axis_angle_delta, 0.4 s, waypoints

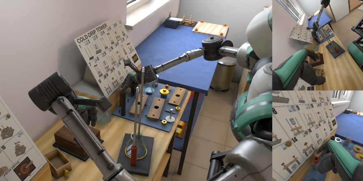R 628 -220 898, 53 20 -82, 35 -94 0, 21, tips 15 21 124, 15 72 126, 6 44 74, -10 41 66, -22 39 60. L 490 298 1100, 0 0 -100, -21 98 0, 66, tips 15 -6 124, 24 -86 125, 6 -87 126, -10 -40 66, -21 -39 60. Base. Camera 186 704 1565, 31 -78 -55, -92 -40 4

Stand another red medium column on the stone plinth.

right position: 0.0 -0.1 -1.4; gripper: 2.1; thumb: 0.0 0.0 0.0; index: 0.0 0.0 0.0; middle: 0.0 -0.1 0.0; ring: 0.0 0.0 0.0; little: 0.0 0.0 0.0
left thumb: 0.0 0.0 0.0; index: 0.0 0.0 0.0; middle: 0.0 0.0 0.0; ring: 0.0 0.0 0.0; little: 0.0 0.0 0.0
base: 0.0 0.0 0.0
